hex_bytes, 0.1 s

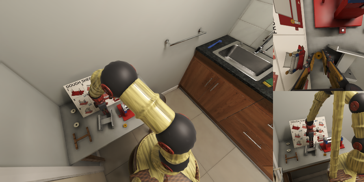R -257 846 378, 0 100 0, 49 0 -87, 26. Base. Camera 1732, 0 82 57, 100 0 0

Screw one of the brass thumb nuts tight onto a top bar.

8157E7762800800800FE0800800800
